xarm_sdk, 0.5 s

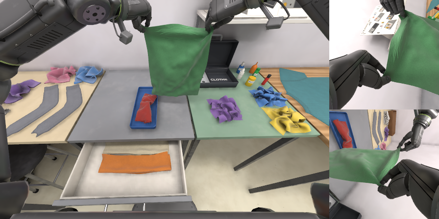R 585 -153 1154, 74 1 -67, -4 100 -2, 0, tips 12 34 103, 15 45 104, 5 38 52, -9 36 47, -18 35 43. L 581 64 1155, 66 1 -75, -54 70 -47, 0, tips 13 -34 103, 14 -47 104, 5 -38 53, -9 -36 47, -18 -35 43. Base. Head 0 49. Camera 136 -2 1267, 65 0 -76, 0 -100 0
right.set_servo_cartesian([585.1, -153.0, 1153.9, -178.0, 47.6, -176.3])
right.set_gripper_position(0)
right.move_thumb(12.2, 34.2, 103.2)
right.move_index(14.7, 45.5, 104.2)
right.move_middle(5.3, 37.8, 52.4)
right.move_ring(-8.9, 35.9, 46.9)
right.move_little(-18.3, 35.1, 42.7)
left.set_servo_cartesian([581.5, 64.4, 1154.5, -148.1, 28.0, -125.9])
left.set_gripper_position(0)
left.move_thumb(13.1, -34.3, 103.4)
left.move_index(13.6, -46.9, 104.4)
left.move_middle(5.3, -37.8, 53.0)
left.move_ring(-8.7, -36.2, 47.2)
left.move_little(-18.3, -34.7, 42.9)
base.move(0.0, 0.0, 0.0)
head.move(0.0, 48.8)

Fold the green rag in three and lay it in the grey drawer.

right.set_servo_cartesian([581.1, -151.6, 1156.4, -177.7, 47.8, -176.1])
right.move_thumb(14.3, 45.7, 98.5)
right.move_index(16.1, 34.2, 99.2)
right.move_middle(5.3, 37.8, 52.3)
right.move_ring(-9.1, 36.1, 46.6)
right.move_little(-17.7, 34.3, 43.3)
left.set_servo_cartesian([577.5, 66.4, 1156.7, -147.8, 28.1, -125.8])
left.move_thumb(13.9, -46.5, 98.5)
left.move_index(15.6, -34.9, 99.6)
left.move_middle(5.3, -37.7, 52.8)
left.move_ring(-9.0, -35.7, 46.9)
left.move_little(-17.8, -34.6, 43.4)
base.move(-81.1, 45.0, 0.0)
